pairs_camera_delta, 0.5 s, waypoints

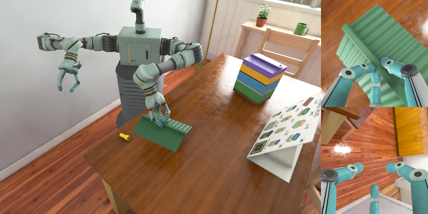R -495 -95 980, -15 98 -12, -88 -18 -45, 50, tips 0 -33 146, 28 17 146, -28 17 146. L 15 69 908, 37 87 32, -72 49 -50, 11, tips 0 22 150, 3 -6 146, -11 -3 146. Base. Camera 807, 3 -74 -68

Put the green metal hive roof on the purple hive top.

R: position x=+0 y=+0 z=+0 rotation rx=+0.0 ry=+0.1 rz=+0.0 grip=+1 thumb thumb_x=+0 thumb_y=-1 thumb_z=+0 index index_x=+1 index_y=+0 index_z=+1 middle middle_x=-1 middle_y=+0 middle_z=+1 | L: position x=+0 y=+0 z=+0 rotation rx=-0.1 ry=+0.0 rz=+0.0 grip=-11 thumb thumb_x=+0 thumb_y=-15 thumb_z=-6 index index_x=+1 index_y=+9 index_z=-2 middle middle_x=-5 middle_y=+5 middle_z=+1 | base forward=-10 left=+15 turn_left=+8.5
